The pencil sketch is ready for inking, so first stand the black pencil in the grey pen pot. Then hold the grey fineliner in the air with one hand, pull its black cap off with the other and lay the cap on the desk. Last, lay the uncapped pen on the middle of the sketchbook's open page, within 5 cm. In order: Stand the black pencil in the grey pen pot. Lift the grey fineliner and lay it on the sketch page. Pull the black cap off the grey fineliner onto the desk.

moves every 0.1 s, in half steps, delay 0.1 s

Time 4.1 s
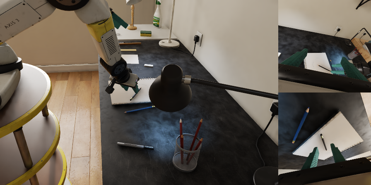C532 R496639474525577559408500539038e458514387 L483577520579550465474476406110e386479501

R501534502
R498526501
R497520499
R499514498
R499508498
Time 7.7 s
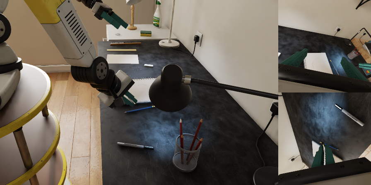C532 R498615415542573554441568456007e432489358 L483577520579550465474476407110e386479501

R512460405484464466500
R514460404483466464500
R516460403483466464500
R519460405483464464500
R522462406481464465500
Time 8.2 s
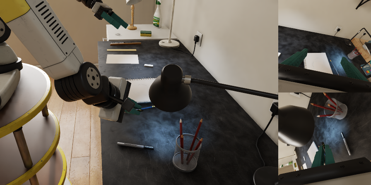C532 R502604388547567558486570430007e421485349 L483577520579550465474476406110e386479501

R526462406482466467500
R535462408484466466500
R542464414483466464500
R556468422483466464500
R569470435483466464500
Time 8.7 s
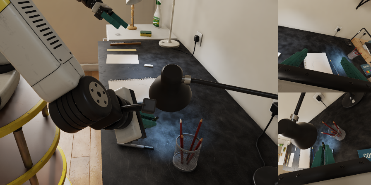C532 R512594363548561563533554422007e420488341 L483577519579550465474476406110e386479501

R582482467483466464500
R592496502483466464500
R589510538483466464500
R575518562483466464500
R550522566486472469500
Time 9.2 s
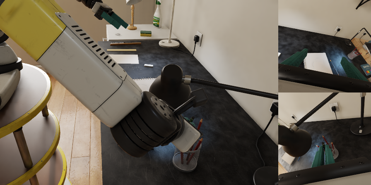C532 R536593361545556569572523434007e434503335 L483577519579550465474476406110e386479501

R529522557489480476500
R514512534494490485500
hold
R497498499500500500500
hold
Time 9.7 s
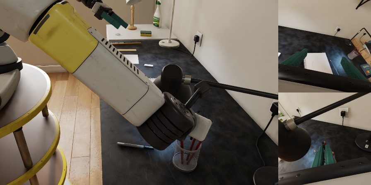C532 R542597371544554571582507444007e440509336 L483577519579550465474476406110e386479501

hold
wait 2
R496498500
hold
hold
R497498499
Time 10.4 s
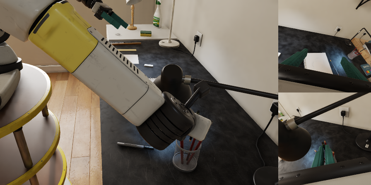C532 R542596371544555571582507444007e440509337 L483577519579550465474476406110e386479501

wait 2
R500520504
R499544507497500499500
R499560507
R498566505497500499500
R497564504
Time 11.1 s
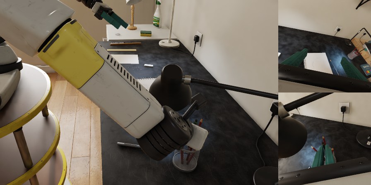C532 R542607372544555571582506444007e443514335 L483577519579550465474476406110e386479501

R497556504498500501500
R498540501498500501500
R498526501
R497518499497500499500
R497518499
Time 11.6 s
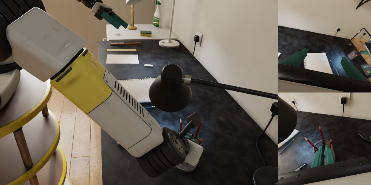C532 R542620373544557570582506444007e447522333 L483577519579550465474476406110e386479501

R498520501
R498518501500500500513
R497510499
R497502499
hold
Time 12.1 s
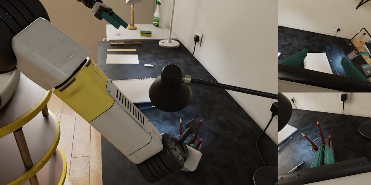C532 R542624372544557570583505444019e448525333 L483577519579550465474476406110e386479501

hold
hold
hold
R485490481
R470478462498504501500
R452464462490518507500
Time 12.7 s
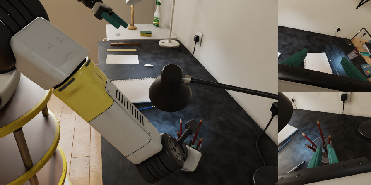C532 R541624371544557569583505444020e447524332 L483577519579550465474476406110e386479501

R437454480480532513500
R429456507475540516500
R427468526476540518506
R445484528482528512500
R465496519489518508500
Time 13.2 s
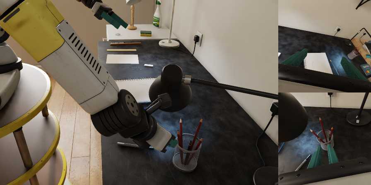C532 R524613368553572544562502422020e431497340 L482577520579550465474476406110e386479501

R475504516492514507500
R476502518491512505500e488490504
R474504519492512507500e487500484
R472506520490514507506e482520446
R464514526487518509500e488540427
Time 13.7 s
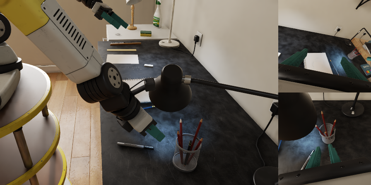C532 R517614374554579529550498413026e425492341 L483577520579550465474476406110e386479501

R457518535485524510500e508536459
R457522542484530509506
R454536550488536507500
R453550555496542500500
R457558555504544491500
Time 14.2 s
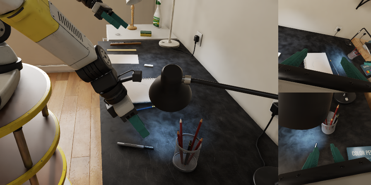C532 R506620384551586505527490404038e429500333 L483577520579550465474476406110e386479501

R463560554512544484500
R469554548516540482500e583608510
R478546539512534484503
R486526521506520490500
R494508506
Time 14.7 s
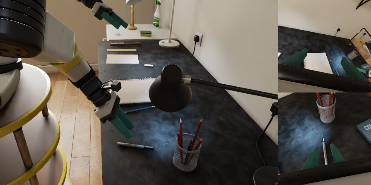C532 R497636398560580492488499401038e451525336 L483577519579550465474476406110e386479501

hold
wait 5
R499500498
hold
hold
hold
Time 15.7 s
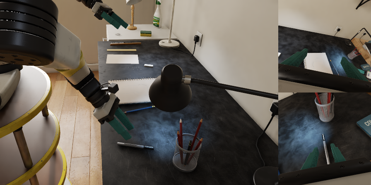C532 R496637399561579490485500401041e452528337 L483577520579550465474476406110e386479501

R504514498500500500493
R506532499500500500487
R506540499
R505538497
R501532497
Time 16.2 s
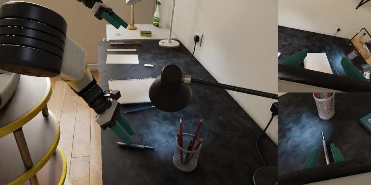C532 R498644399561579490485499401029e455533338 L483577520579550465474476406110e386479501

R500526500
R500522500
R499516498
hold
hold
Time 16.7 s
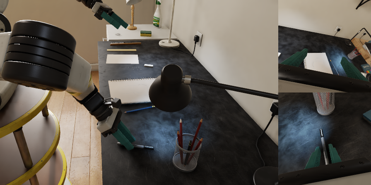C532 R498651398561579490485499401028e457540338 L483577520579550465474476406110e386479501

R497500499500500500472
hold
hold
R500498500
hold
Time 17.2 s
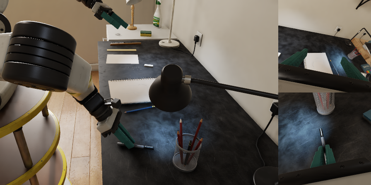C532 R498651398561579490485499401009e457540338 L483577520579550465474476406110e386479501

hold
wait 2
R497480504500486500500 L497508490503508501493
R497462511500472500500 L497518481507516501480
R494454526503462501500 L496528472509524500500
R491454541503452501500e466448480 L495534466509528500466
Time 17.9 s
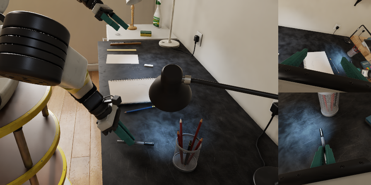C532 R498647400562579496495499400009e455535336 L482580518577551462469478408110e387480502

R488462554500448500500e473456487 L494538464512532501500
R487470560500448500500 L493540463513534502486
R484478563500448500500 L493542463513532502500
R482482567503446501500 L493540463512532501487
R482484567503446501500 L493540463512534501500
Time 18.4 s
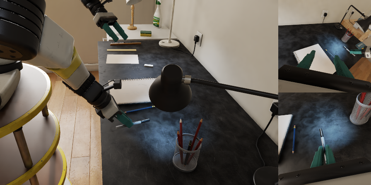C532 R495637415556579525542499409009e448523335 L481591508562557447442487419062e395485506

R482486567502448499500 L493540465513534502487
R481486565500448500500 L493540465513532502500
R480486563500448500500 L493540465512532501500
R480486563501448502500 L493540465512534501500
R481484562501448502500 L493540465513534502500
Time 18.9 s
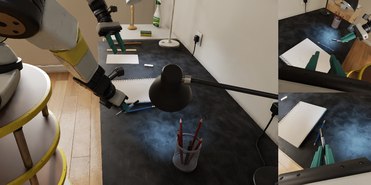C532 R490634433536579549581499442009e448515342 L480602498543564437420495441036e405491508

R481484561500448500500 L493540465513532502500
R478484560500448500500 L492540468514532501500
R478482560501448502500 L493540470513532500500
R479480557501448502500 L493538470512530501500
R481480549500454500500 L493530474510526501500
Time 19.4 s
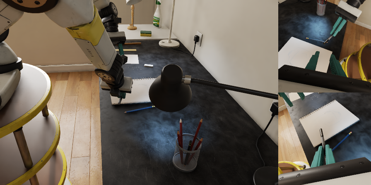C532 R485629451507579561599500489009e451509360 L478614489521573435405500469036e415497506

R483484539500462500500 L497520481507518501500
R489490522500478500500 L497510490504510500500
hold
R497498499
hold
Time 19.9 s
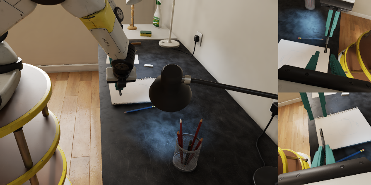C532 R482626459489579560599500517009e453508370 L478620485511577437401500484036e419499504

hold
hold
L496498497
hold
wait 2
L500506484500500500495
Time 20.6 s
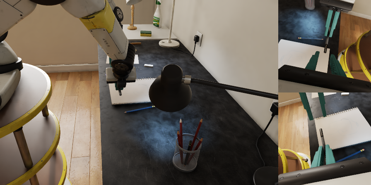C532 R482626459490579560599500517009e453508370 L477619485511577437401500483036e419499504

L503514469500500500490
L504518461
L504518461
L502516467
L501514472
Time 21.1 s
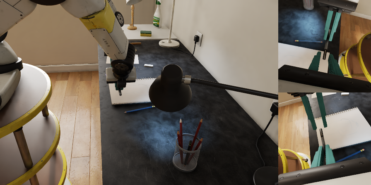C532 R482626459490579560599500517009e453508370 L479624476511577437401500483026e422500502

L502510478
L502506483
L499502489
L498500496
hold
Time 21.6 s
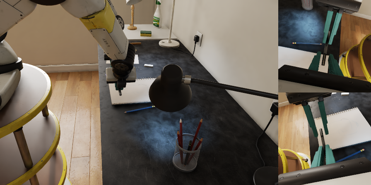C532 R482626459490579560599500517009e453508370 L479626472511577437401500483026e424501501

L498498501500498500474
L497498499
L497498499500500500500
hold
hold
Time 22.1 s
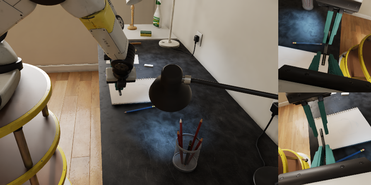C532 R482626459490579560599500517009e453508370 L479626472511577437401500483025e423501501

hold
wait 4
L497500506
L495500516
L492500532
L491498541
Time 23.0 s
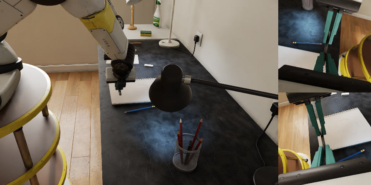C532 R482626460490579560599500517009e453508370 L479626474511576436401500483009e423502502

L492498543
L492498541
L494498522
L497500506
hold
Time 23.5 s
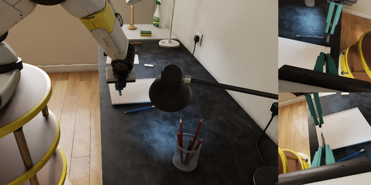C532 R482626459490579560599500517009e453508370 L477626484511576436401500483009e422503506

hold
L500512521500494500500
R498500501 L500526546500486500500
R506504511500504500500 L499532569500478500500
R515508519500508500500 L501530586500474500500
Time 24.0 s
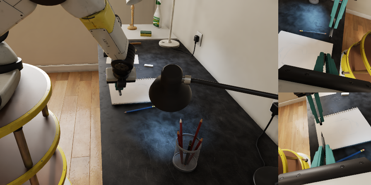C532 R482627460490579560599500516009e453508370 L477630491515576437403500476009e422505508

R522512532500514500500 L499528594500474500500
R528514539502518499500 L498526597502472499500
R531516545501518497500 L495526596502472499500
R531514549499520498500 L496524593500474500500
R530514552500520500500 L496526582500478500500
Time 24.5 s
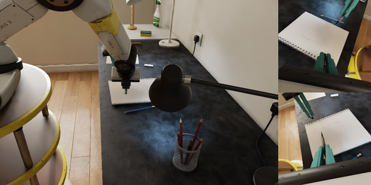C532 R490631470499579561600500502009e456512377 L477638518531577444412499452009e419513520

R530512552502520499500 L495528566502484499500
R530512552501520497500 L494528549502490499500
R529514550499520498500 L496526534
R525518546500520500500 L497526520
R521518539502518499500 L499524510
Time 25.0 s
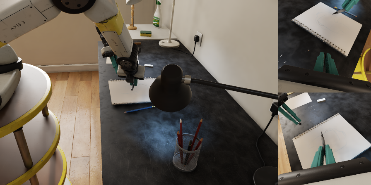C532 R498635486510579560599500483009e459517391 L476647533537577447418500443009e417523528

R514518526501514497500 L499518503
R507518512499510498500 L499514498500500500515
R500512504 L499506498
hold
hold
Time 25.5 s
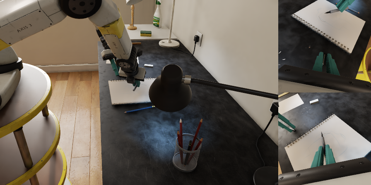C532 R501640491517579559596500474009e460521399 L476651534537576447418499443023e418527530

hold
hold
R499506498 L497480499
R499514498 L495458503500500500504
R499518498 L490440510
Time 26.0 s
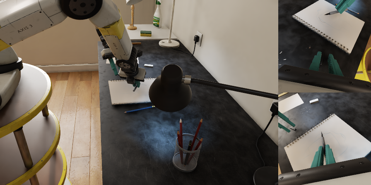C532 R501641491516579559596500474009e461522399 L476648535537577447418500443024e418526530

R499518498 L484428518500500500512
R498516496 L480424527
R498514496 L477430529500502500504
R497512499 L478444526
R497510499500500500515 L484460520
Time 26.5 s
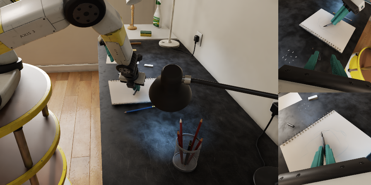C532 R501646491516579559596500474009e463526398 L472629541536577447418500443040e412514527

L491478512
hold
R499498498
hold
hold
R498480496
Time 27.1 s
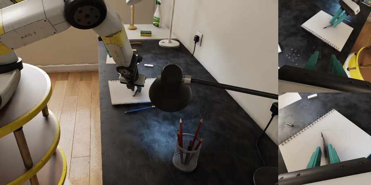C532 R501647491516579559596500474024e463528398 L470626544536577447418500443040e410512527

R497460495501500502504
R496442488
R494430481500500500512
R492426473
R490430469500500500504
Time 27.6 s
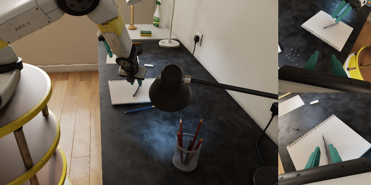C532 R501636489516579559596500474036e459517397 L470626544536577447418499443040e410512527

R491442471
R492460477
R495480487
R497492495
R499498498
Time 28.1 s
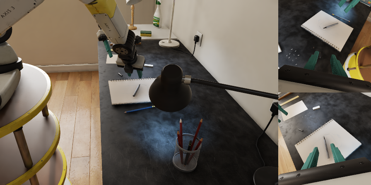C532 R499622483516579559596500473040e452505392 L470626544536577447418500443040e410512527

hold
hold
hold
hold
hold
